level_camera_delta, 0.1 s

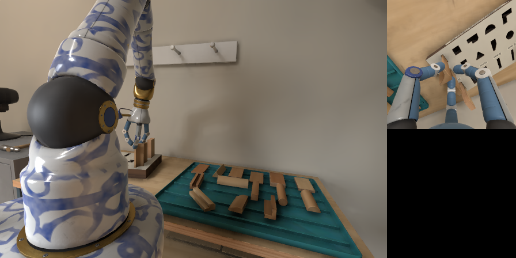R -231 180 755, -19 98 4, -35 -11 93, 24, tips 0 -23 146, 11 7 143, -20 11 147. Base. Camera 314, 0 15 99, 100 -3 0

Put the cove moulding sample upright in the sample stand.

R500505500500500500485t500507497i500500500m506491496 B500500500
